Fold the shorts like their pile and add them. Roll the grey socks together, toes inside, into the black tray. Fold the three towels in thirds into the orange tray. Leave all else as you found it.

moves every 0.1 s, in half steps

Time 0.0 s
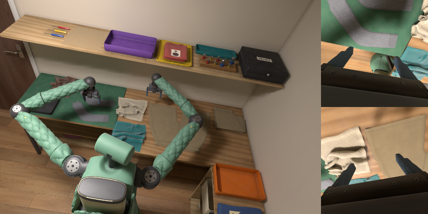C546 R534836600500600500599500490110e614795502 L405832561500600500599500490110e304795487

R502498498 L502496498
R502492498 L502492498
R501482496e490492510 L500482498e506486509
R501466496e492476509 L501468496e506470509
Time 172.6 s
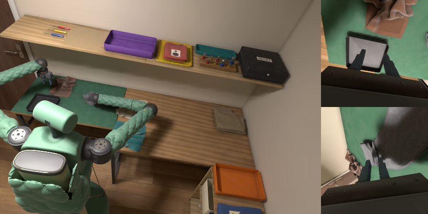C546 R386872610456567560539575446020e527812534 L299836606500600500599500490048e217788509

R501492496497494493500
R501488496496488487500
R503484496495484483500
R501478496494480477500
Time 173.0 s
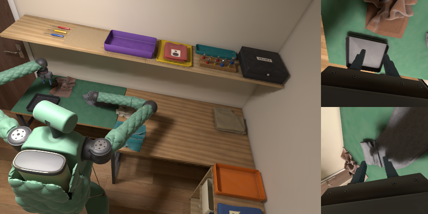C546 R386871610457571556548570447045e525804537 L299836606500600500599500490048e217788509

R501480494493478474500e467426524 Le508502512
R503480496493478474500e461426523
R504480499493478472500
R503482496491476472500
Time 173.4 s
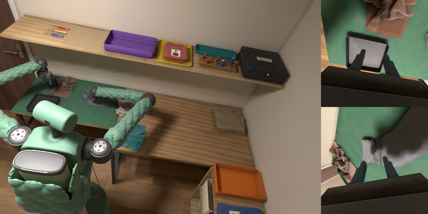C546 R386867609465582545570555455045e520788540 L299837606500600500599500490048e217787509

R502486498491476474500
R500490498492476476500
R500494498494474478500
R498494498495470483500
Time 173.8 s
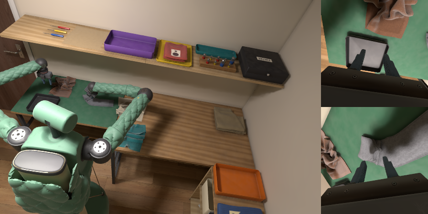C546 R386865609473590534587538467045e513779543 L299837606500600500599500490048e217787509

R500494502495468485500e469492514
R498494502495468485500
R496494501494468487500
R495496503494468487500
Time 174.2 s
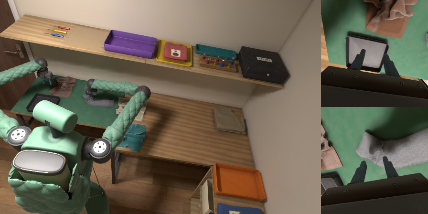C546 R385864610477594523596527488045e508777545 L299836606500600500599500490048e217787509

R497496506494468487500
R495496503494468487500e462504517
R495494505494466487500
R497494507494468487500
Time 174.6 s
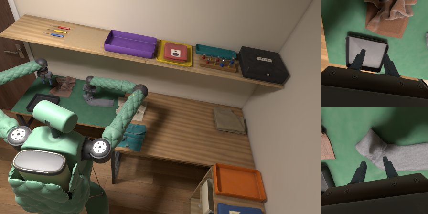C546 R384864612482597514598517512045e503776547 L299837606500600500599500490048e217787509

R495496507494468487500
R494496509494468487500
R494496509495466485500
R494496509497466485500e450510519
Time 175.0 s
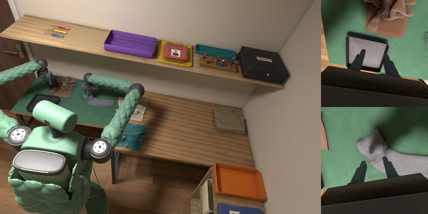C546 R382864614489599506593508535045e496777550 L299837606500600500599500490048e217787509

R494496511496468487500e450506517
R496496511496472489500e450508517
R496496509496476489500
R497498506498482491500
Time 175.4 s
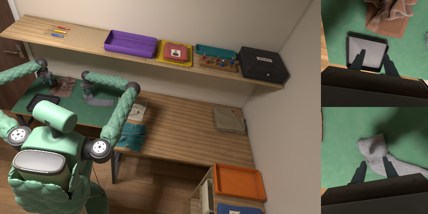C546 R381864617498600501584501555045e488776553 L299837606500600500599500490048e217787509

R500498502499490496500
hold
R502496498500498500500
hold
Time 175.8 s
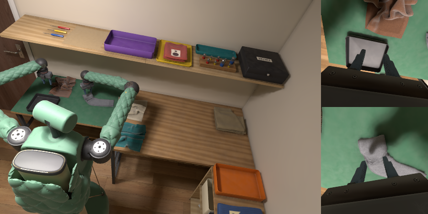C546 R381864617500600500581500559045e486776553 L299836606500600500599500490048e217787509

hold
R506498489500500500492
R514500478
R527508466500500500492
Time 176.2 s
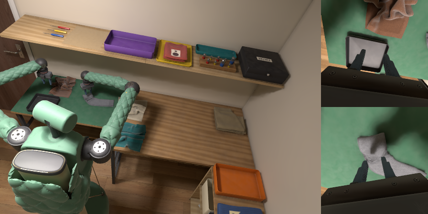C546 R382864615500600500581500559037e488776552 L299837606500600500599500490048e217787509

R532516457
R530528459500500500493e521516496
R522538468e510522500
R514544482e497532506
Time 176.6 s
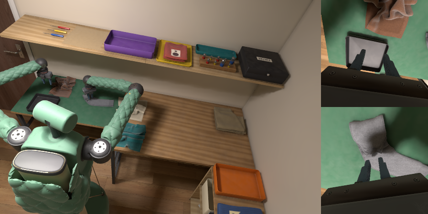C546 R388871607500600500581500559022e495777550 L299836606500600500599500490048e217787509

R506548491e493536507
R503538494
R503522496
R502508498
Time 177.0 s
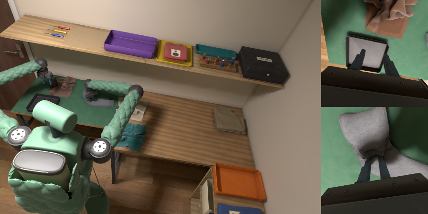C546 R388879606500600500581500559022e495782551 L299837606500600500599500490048e217787509

hold
hold
hold
R498498502
R495498507
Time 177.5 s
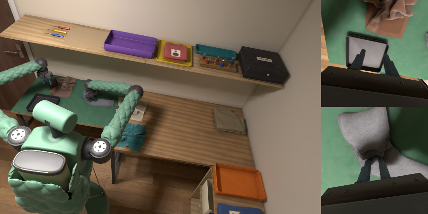C546 R388880607500600500581500559022e495782551 L299836606500600500599500490048e217787509

R487496516
R481496525
R476496532
R475496538
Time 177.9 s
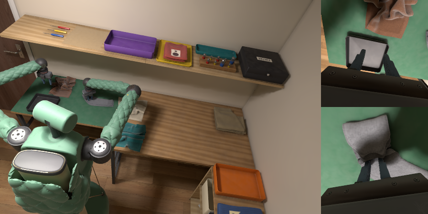C546 R384880612500600500581500559022e490784553 L299836606500600500599500490048e217787509

R473496538e448516515
R473496538e446516514
R473496538e442522516
R472498540e440526515
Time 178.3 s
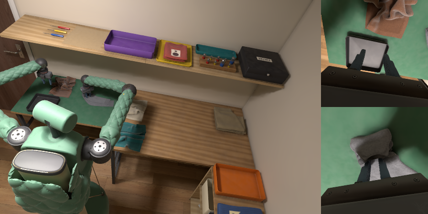C546 R378879621500600500581500559022e480786556 L299836606500600500599500490048e217787509

R473498538
R473496538
R473498538
R471496537
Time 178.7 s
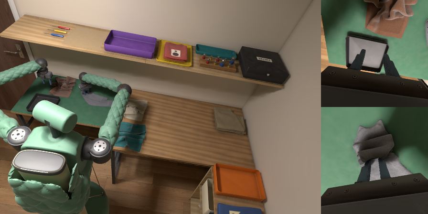C546 R371880630500600499581500559022e471789558 L299837606500600500599500490048e217787509

R472498540
R473498538e431526507
R473498538e426522506
R475496538e430528503
